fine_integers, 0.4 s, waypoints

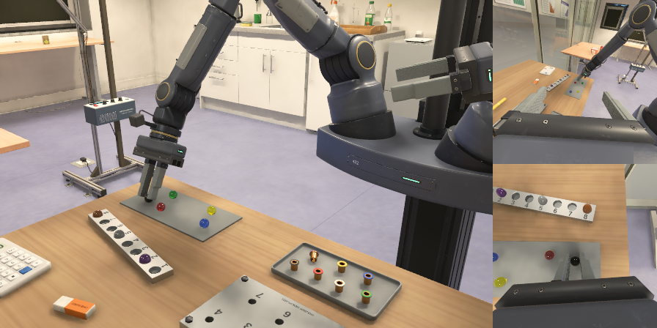R 568 -351 28, 48 12 -87, 24 -97 0, 18. L 396 124 318, 42 -87 -27, -89 -45 5, 110. Camera 997 433 447, -63 -68 -37, -73 68 0
56831,-35123,2838,-29587,-3658,-7809,1825,39551,12383,31800,17927,-10667,13123,11000

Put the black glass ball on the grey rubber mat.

56842,-35074,2863,-29590,-3648,-7808,3125,39544,12399,31799,17921,-10670,13133,11000
